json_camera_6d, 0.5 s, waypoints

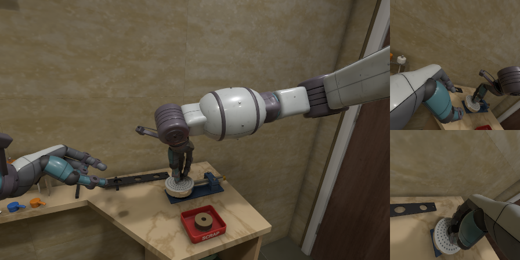R -54 154 711, -7 94 34, 37 -29 88, 22, tips 20 36 153, 33 78 154, 9 79 155. L -236 108 496, 75 39 54, 41 37 -83, 29, tips 22 -24 153, 22 -92 155, 8 -54 93. Base. Camera 476, 6 -94 -33
{"right": {"position": [-0.054, 0.154, 0.711], "rotation": [-0.927, -0.184, 0.326, 0.368, -0.294, 0.882], "gripper": 0.022, "thumb": [0.020, 0.036, 0.153], "index": [0.033, 0.078, 0.154], "middle": [0.009, 0.079, 0.155]}, "left": {"position": [-0.236, 0.108, 0.496], "rotation": [0.522, -0.845, -0.115, 0.412, 0.368, -0.834], "gripper": 0.029, "thumb": [0.022, -0.024, 0.153], "index": [0.022, -0.092, 0.155], "middle": [0.008, -0.054, 0.093]}, "base": [0.000, 0.000, 0.000]}

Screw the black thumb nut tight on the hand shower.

{"right": {"position": [-0.052, 0.155, 0.710], "rotation": [-0.915, 0.077, -0.396, -0.398, -0.330, 0.856], "gripper": 0.033, "thumb": [0.020, 0.030, 0.153], "index": [0.033, 0.083, 0.154], "middle": [0.009, 0.086, 0.154]}, "left": {"position": [-0.236, 0.108, 0.496], "rotation": [0.522, -0.845, -0.115, 0.412, 0.368, -0.834], "gripper": 0.029, "thumb": [0.023, -0.023, 0.153], "index": [0.022, -0.092, 0.155], "middle": [0.009, -0.054, 0.093]}, "base": [0.000, 0.000, 0.000]}
